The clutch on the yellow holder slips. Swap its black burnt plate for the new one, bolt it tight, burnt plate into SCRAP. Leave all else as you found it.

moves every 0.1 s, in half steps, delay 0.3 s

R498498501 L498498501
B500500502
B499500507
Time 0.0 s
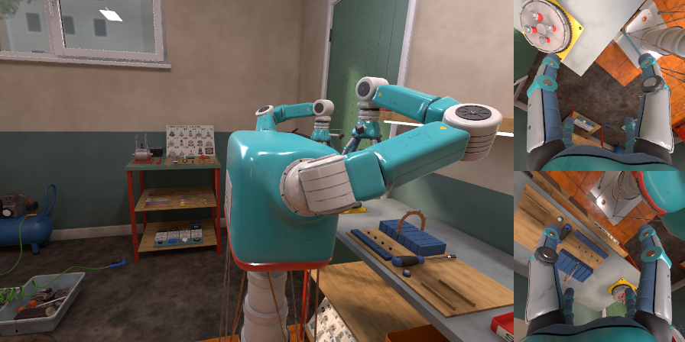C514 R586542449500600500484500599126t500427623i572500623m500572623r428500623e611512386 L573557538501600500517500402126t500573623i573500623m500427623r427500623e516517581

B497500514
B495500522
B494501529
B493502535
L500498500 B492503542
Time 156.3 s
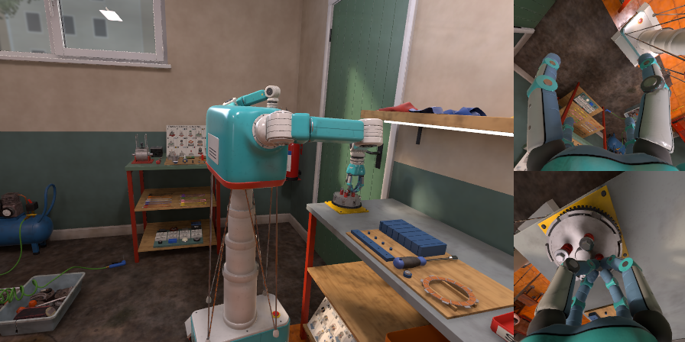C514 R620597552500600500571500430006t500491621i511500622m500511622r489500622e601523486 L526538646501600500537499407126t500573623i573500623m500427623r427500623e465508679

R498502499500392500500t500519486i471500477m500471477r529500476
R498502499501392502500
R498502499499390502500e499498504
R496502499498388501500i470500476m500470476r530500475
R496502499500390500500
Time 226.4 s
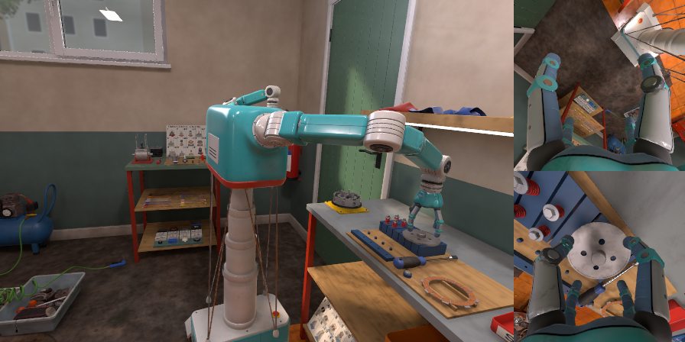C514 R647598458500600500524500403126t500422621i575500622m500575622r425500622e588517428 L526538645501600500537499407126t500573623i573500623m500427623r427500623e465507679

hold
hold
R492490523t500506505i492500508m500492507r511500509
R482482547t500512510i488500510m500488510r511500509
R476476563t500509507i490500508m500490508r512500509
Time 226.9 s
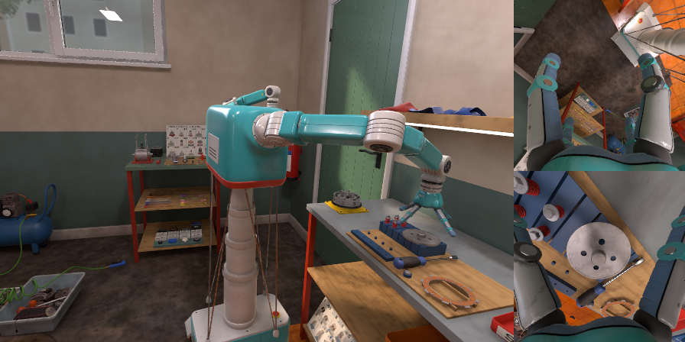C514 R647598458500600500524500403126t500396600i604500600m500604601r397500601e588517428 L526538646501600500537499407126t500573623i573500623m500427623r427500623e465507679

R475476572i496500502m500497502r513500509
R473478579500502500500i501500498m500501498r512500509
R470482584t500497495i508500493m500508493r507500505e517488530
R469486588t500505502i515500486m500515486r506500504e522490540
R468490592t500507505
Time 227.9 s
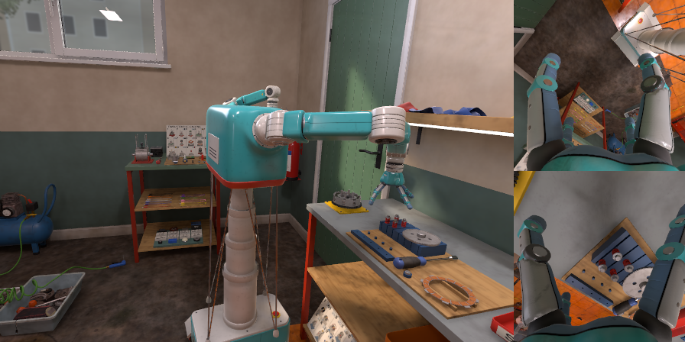C514 R633591502500600500523500403126t500416616i602500603m500602603r422500620e597514444 L526538645501600500537500407126t500573623i573500623m500427623r427500623e465507679

R467496595i496500502m500489507
R467496595502502499500i497500501m500489508e515502575
R466496593i492500505m500489507
R467494589i490500507m500494504
R468496584i491500506m500495503
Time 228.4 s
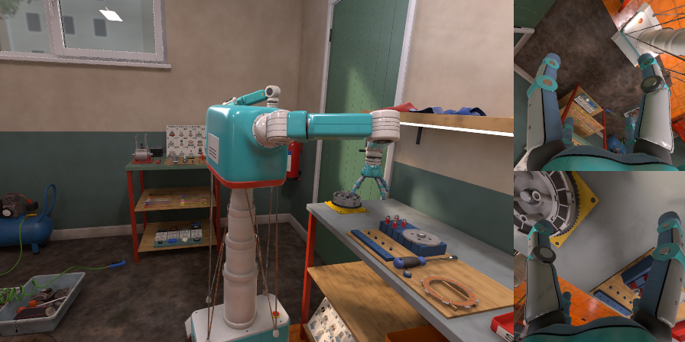C514 R624591528500600500523500403126t500420619i591500611m500588614r420500619e602516463 L526538646501600500537499407126t500573623i573500623m500427623r427500623e465507679

R473496574t500502501i494500503m500496502r505500502
R476496563t500512505i483500507m500482507r519500507
R481496549t500500499i498500501m500499500r499500499
R486498537m500503499r495500498
R491498519t500494497
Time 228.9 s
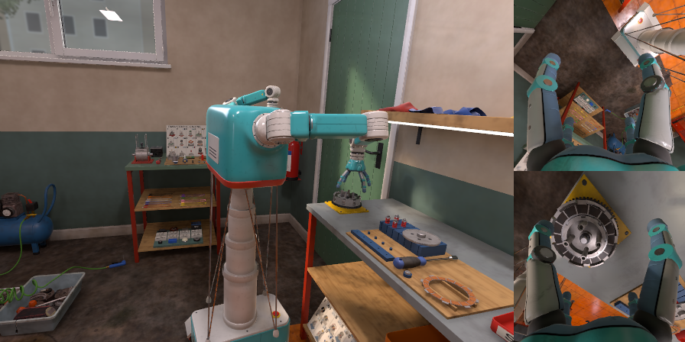C514 R617590550500600500522500403126t500423621i578500619m500576620r426500622e602518482 L526538646501600500537499407126t500573623i573500623m500427623r427500623e465507679

Rt500497499
hold
hold
R500514500
R500532500
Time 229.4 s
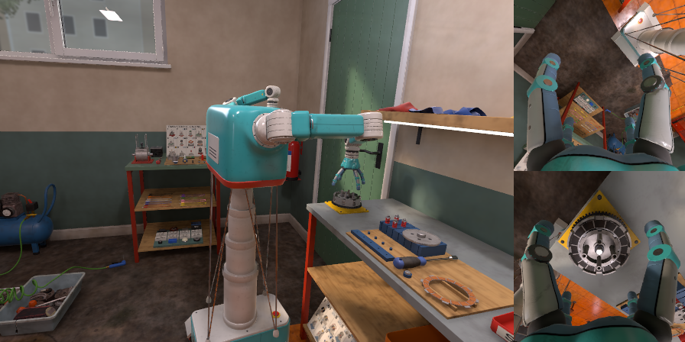C514 R615590555500600500523500403126t500420619i579500619m500579620r421500620e601518487 L526538645501600500537499407126t500573623i573500623m500427623r427500623e465507679

R498540499
R498540499
R498538501
R498532501
R499526498
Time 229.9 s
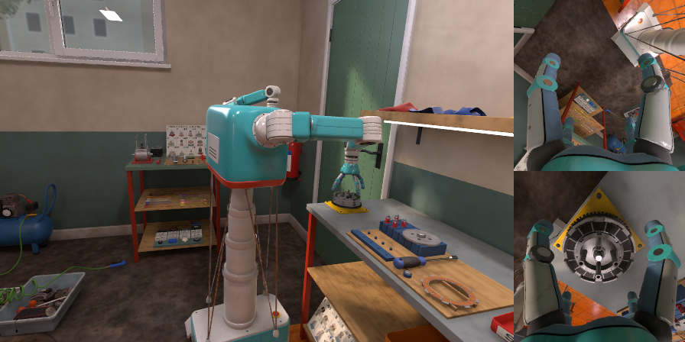C514 R615600556500600500523500403126t500420619i579500619m500579620r421500620e601523488 L526538646501600500537499407126t500573623i573500623m500427623r427500623e465507679

R498520499
R498510499
hold
R500498500
hold
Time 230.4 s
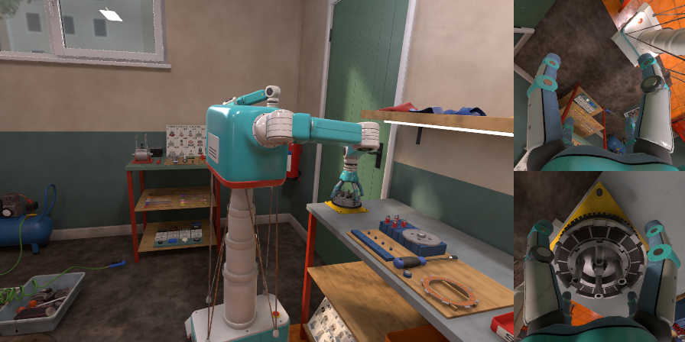C514 R615606555500600500523500403126t500420619i579500619m500579620r421500620e600527489 L526538646501600500537499407126t500573623i573500623m500427623r427500623e465507679

Rt500506503i497500502m500496503r505500503
Rt500506504i496500503m500495503r506500503
Ri496500503m500494503r506500503
Rt500503502i494500503m500492502r506500502
Rt500503501i493500502r505500501
Rt500503500i493500501m500495500r506500500
Rt500503500i495500500m500495500r505500500
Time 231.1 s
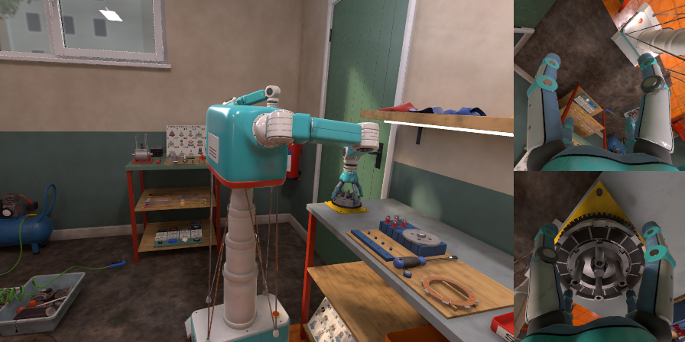C514 R615606556500600500523500403126t500426623i576500622m500574622r426500623e600527489 L526538646501600500537499407126t500573623i573500623m500427623r427500623e465507679

Rt500503500i496500500m500495500r505500500
Rt500504500i501500500m500500501r499500500
Rt500501500i497500501m500497501r503500501
Rt500504502i490500503m500490503r510500503
Rt500507502i486500503m500485502r515500503
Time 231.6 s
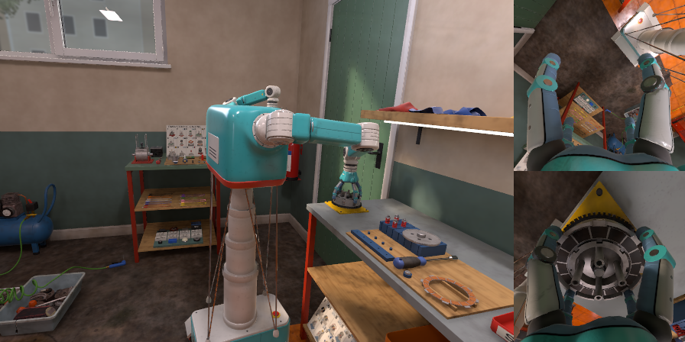C514 R615606556500600500523500403124t500430623i569500623m500568623r432500623e600527489 L526538646501600500537499407126t500573623i573500623m500427623r427500623e465507679

hold
Rt500507502m500488502
hold
hold
R498492501
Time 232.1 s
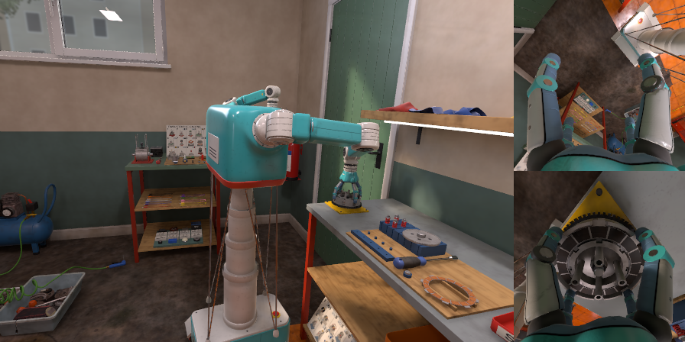C514 R615606555500600500523500403121t500431624i568500623m500566623r433500623e600527489 L526538646501600500537499407126t500573623i573500623m500427623r427500623e465507679

R500488500
R500482500
R498474499
R498466499
R498460501
R500460500
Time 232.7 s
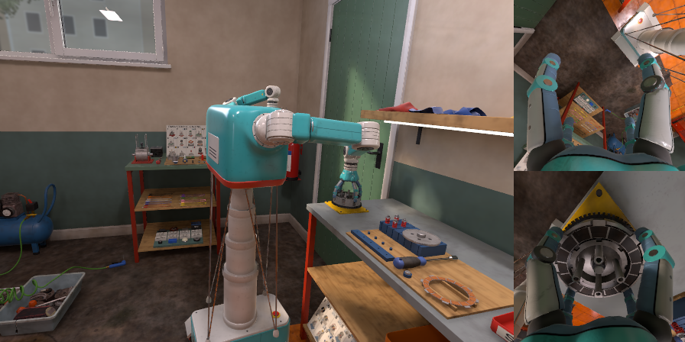C514 R615603556500600500523500403121t500431624i568500623m500566623r433500623e601525489 L526538646501600500537499407126t500573623i573500623m500427623r427500623e465507679

R499464498
R498478499
hold
R500496500
R500496500
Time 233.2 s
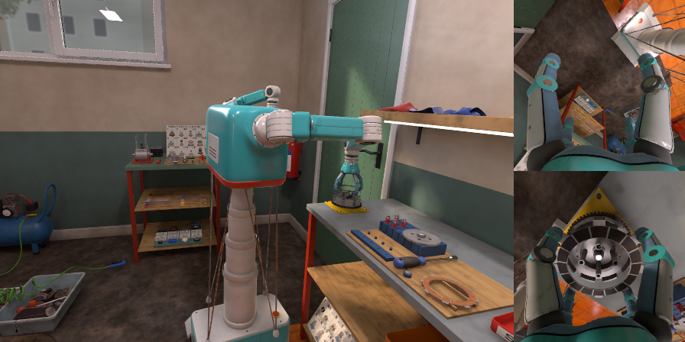C514 R615594556500600501523501403121t500431624i568500623m500566623r433500623e601520487 L526538646501600500537499407126t500573623i573500623m500427623r427500623e465507679

R497498497
R495498476498498501500
R494498452500494500500
R492498436500490500500
R490496428500490500500m499488503e505482430
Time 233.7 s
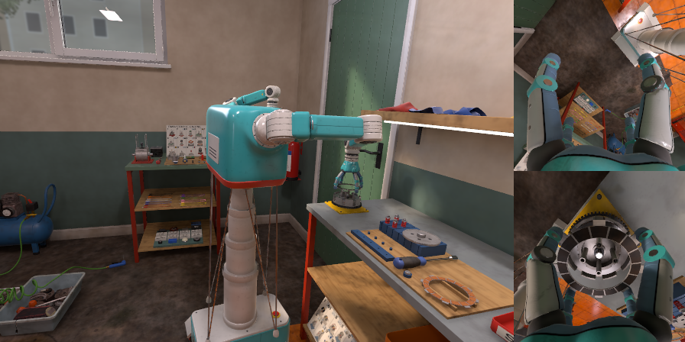C514 R614594555500600500523500403121t500431624i568500623m500566623r433500623e601520486 L526538646501600500537499407126t500573623i573500623m500427623r427500623e465507679

R489496420500488500500m499488503e501480423
R489496412500486500500m499488503
R489496410500486500500m499488502r512500502
R489500410498488501500m499488502
R489498412498488501500m499488502
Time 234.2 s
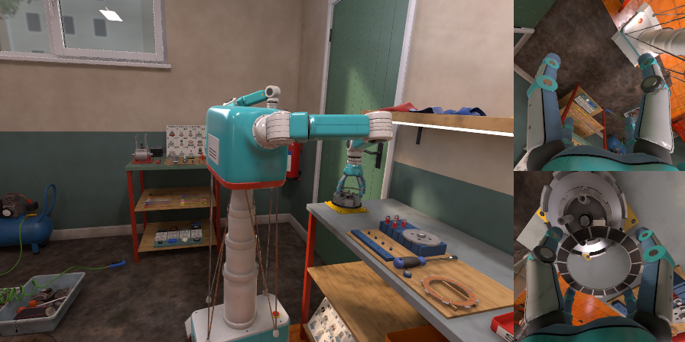C514 R612594535500600500532500405122t500431624i568500623m500566623r433500623e602516466 L526538646501600500537499407126t500573623i573500623m500427623r427500623e465507679

R489496412500486500500m498488502
R489498410500486500500i489500503m498488502
R489500410498488501500m498488502r513500503
R490502415500488500500m498488503
R491506417500486500500i488500503m498488503e463486438
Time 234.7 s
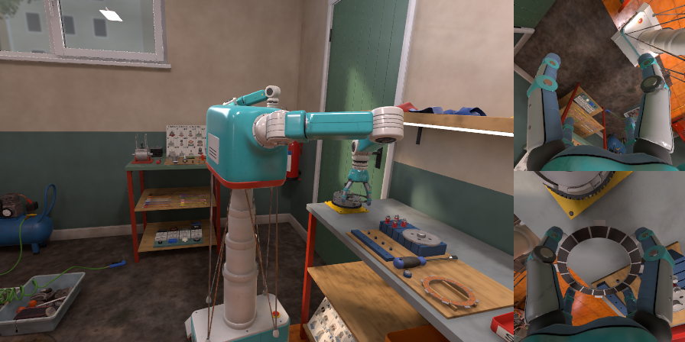C514 R609594511500600500544500410121t500431624i568500623m500566623r433500623e596513443 L526538646501600500537499407126t500573623i573500623m500427623r427500623e465508679

R489512420498486501500m498488503
R489520426500486500500m498488502
R490530430501488502500m498488502
R493534433498488501500m498488502
R494536441500488500500m498488502
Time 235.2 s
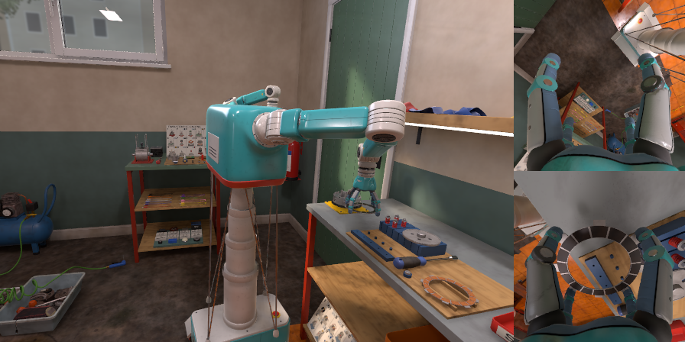C514 R606597488500600500555500417122t500431624i568500623m500566624r433500623e586510425 L525538645501600500537499407126t500573623i573500623m500427623r427500623e465507679

R493538448500488500500m498488502
R494536456500492500500m498488502
R495532468500494500500m498488502
R496526480500496500500m498488502
R499522488m498488502
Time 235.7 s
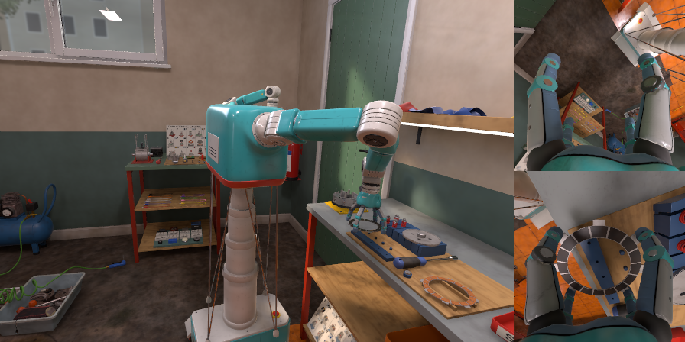C514 R604607471500600500565500424121t500431624i568500623m500566623r433500623e579512418 L525538645501600500537499407126t500573623i573500623m500427623r427500623e465507679

R499516496500498500500m498488502
R498512501m498488502
R500506500i489499502m498488502
Rt499508502i489499502m498488502
Rt499508502i489499502m498488502
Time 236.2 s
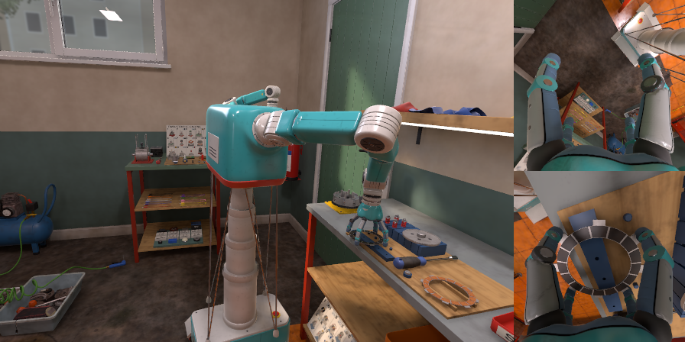C514 R604614467499600500567500426121t500431624i568500623m500566623r433500623e579515417 L526538645501600500537499407126t500573623i573500623m500427623r427500623e465507679

Rt499508502m498488502
Rt499506502i492499502m498491502r510500502
Rt500502501i497500501m499497501r503500501
Rt500499500i501500500m500501500r499500500
Rt500498500i502500500m500502500r498500500
Rt500497500i503500500m500503500r497500500
Rt500496499i504500500m500504500r496500500
Rt500492495i509500496m500511496r490500496
Rt500494496
R498498501
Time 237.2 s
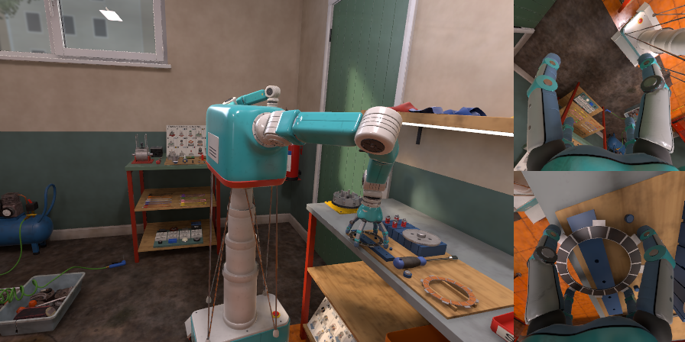C514 R604615467500600500567500426126t500426623i572500623m500570623r429500623e579515418 L526538645501600500537499407126t500573623i573500623m500427623r427500623e465507679

hold
Ri501500500
hold
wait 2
R501482496
R502468493499502498500
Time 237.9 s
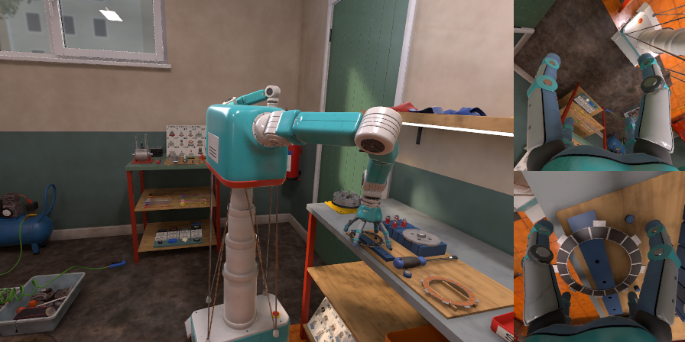C514 R604615467500600500567500426126t500420619i580500619m500579619r421500619e579515418 L526538645501600500537499407126t500573623i573500623m500427623r427500623e465507679

R506458484499506498500
R509454473500510500500
R514454456501516502500
R521456444500520500500
R528464432500522500500
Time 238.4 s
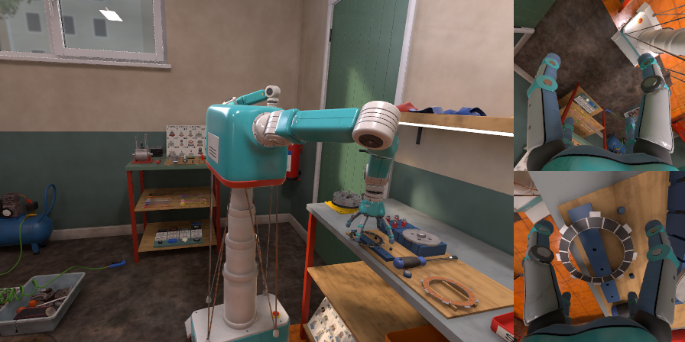C514 R605607464500600500563500423126t500420619i580500619m500579619r421500619e575510414 L526538646501600500537499407126t500573623i573500623m500427623r427500623e465507679

R531472420500522500500
R535482411500524500500
R536490407500524500500
R537494406500524500500
R537498404500526500500
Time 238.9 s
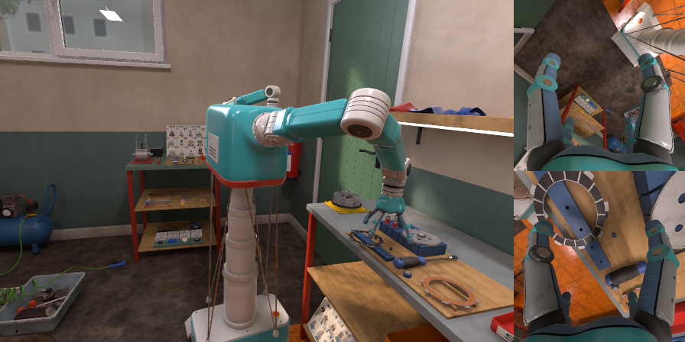C514 R613598444500600500546500411126t500420619i580500619m500579619r421500619e565504408 L525538645501600500537499407126t500573623i573500623m500427623r427500623e465507679

R538498402498524501500
R538498402498524501500
R536498408500524500500
R534498415499522498500e520512511
R528498425499518498500
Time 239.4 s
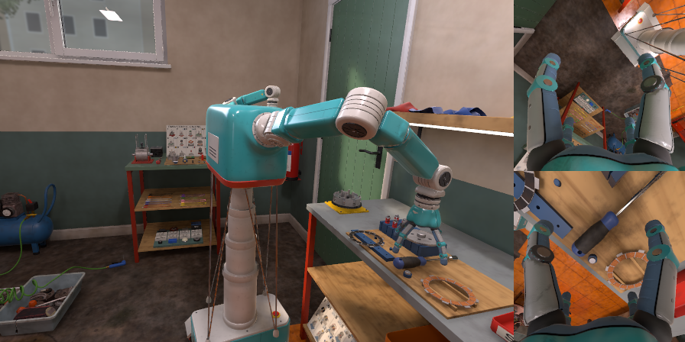C514 R625598414499600500521500402126t500420619i580500619m500579619r421500619e564506407 L525538645501600500537499407126t500573623i573500623m500427623r427500623e465507679

R525496441499514498500
R511500466498508501500
hold
hold
hold
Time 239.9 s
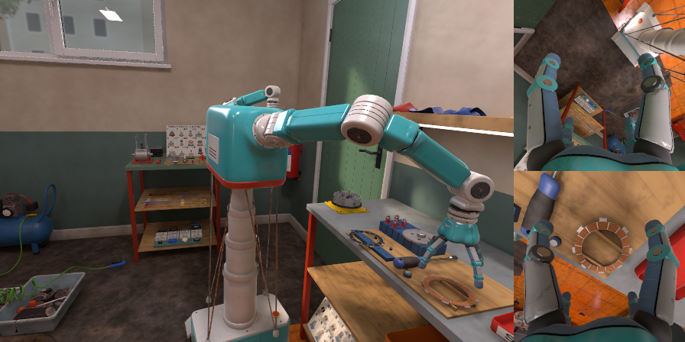C514 R631598399500600500508500400126t500420619i580500619m500579619r421500619e568509409 L526538645501600500537499407126t500573623i573500623m500427623r427500623e465508679

R499516498
R499534498
R500544500
R500544500
R499540498
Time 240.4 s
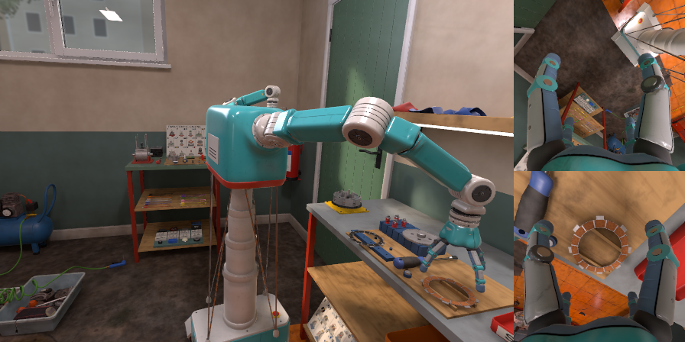C514 R631603399500600500508500400126t500420619i580500619m500579619r421500619e570511410 L526538645501600500537499407126t500573623i573500623m500427623r427500623e465508679

R500536500
R500530500
R498522501
R498510501
hold
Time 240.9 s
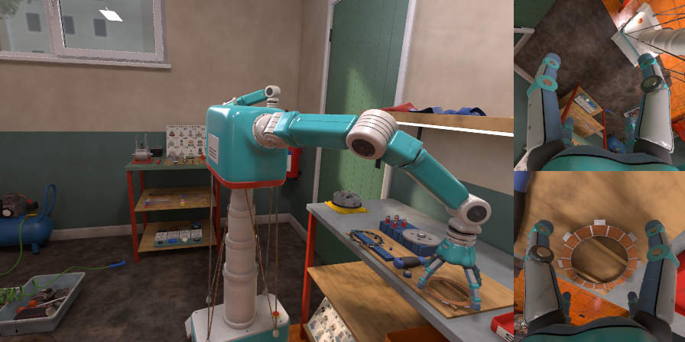C514 R631613399500600500508500400126t500420619i580500619m500579619r421500619e573518412 L526538645501600500537499407126t500573623i573500623m500427623r427500623e465508679

hold
Rt500505503i495500503m500498502r503500502
Ri494500503m500497502
Rt500505503i494500504m500496503r504500503
Rt500503502i494500502m500494503r504500503
Rt500502501i494500501m500494502r505500502
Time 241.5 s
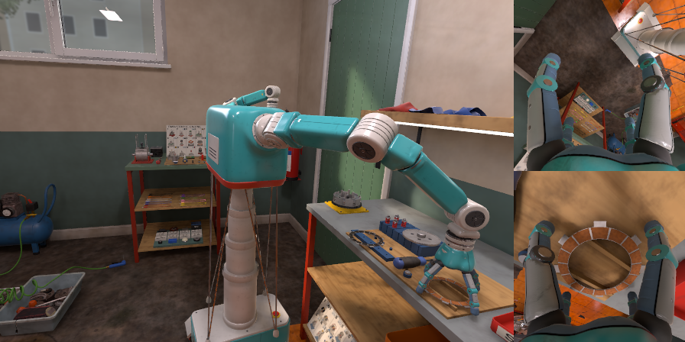C514 R631615399500600500508500400126t500424621i577500621m500578620r422500620e574519412 L526538645501600500537499407126t500573623i573500623m500427623r427500623e465508679

Rt500502500i494500500m500494501r507500501
Rt500503501i496500500m500495501r507500501
Rt500503500i495500500m500495500r506500500
Rt500503500i499500500m500495500r501500500
Rt500504500i501500500m500498500
